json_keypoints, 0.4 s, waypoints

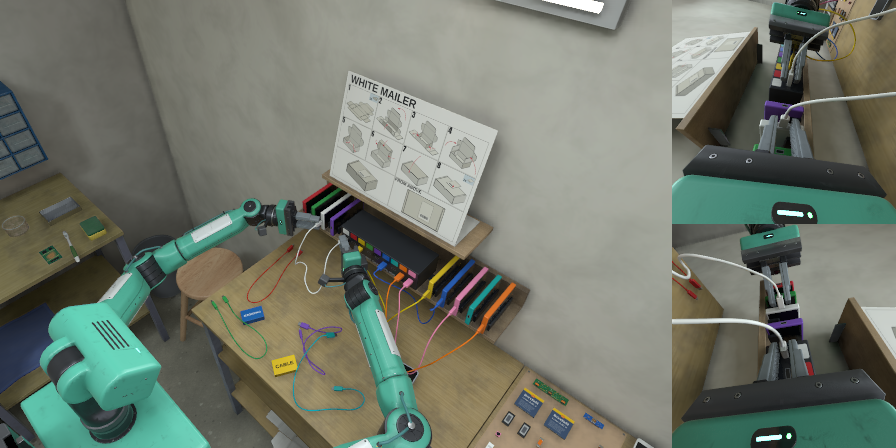R 780 109 267, 55 83 0, 0 0 100, 16. L 784 224 269, 49 -87 1, 1 0 -100, 19. Base. Camera 72 -541 1256, 52 50 -69, 69 -73 -1
{"right": {"points": [713.9, 8.4, 266.7, 780.0, 108.6, 249.1, 779.9, 108.5, 284.8]}, "left": {"points": [725.5, 329.1, 268.5, 784.0, 224.2, 249.7, 783.7, 224.4, 289.0]}, "base": [0.0, 0.0, 0.000]}

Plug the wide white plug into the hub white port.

{"right": {"points": [703.4, -0.5, 265.9, 769.5, 99.7, 248.3, 769.4, 99.7, 284.0]}, "left": {"points": [716.4, 337.9, 268.0, 774.9, 233.0, 249.2, 774.6, 233.1, 288.4]}, "base": [0.1, 0.0, 0.000]}
